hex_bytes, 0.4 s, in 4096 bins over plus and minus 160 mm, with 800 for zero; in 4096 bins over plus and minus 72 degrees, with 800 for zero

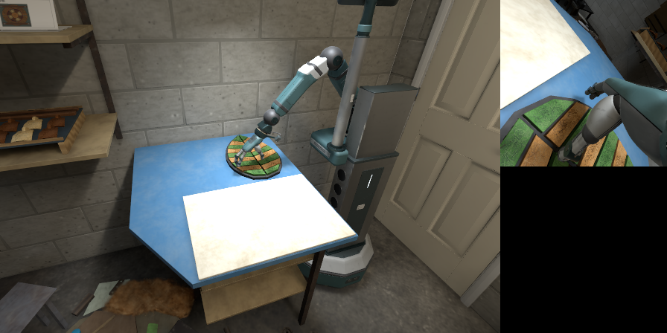R 17 648 1046, 3 100 9, -91 6 -41, 96, tips 15 -17 120, 22 112 121, 4 112 122. Base. Camera 711, 1 54 84, 100 -2 0

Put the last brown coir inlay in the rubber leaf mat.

88E70F64F7FE8017E2000800800800800800800800800800800800800
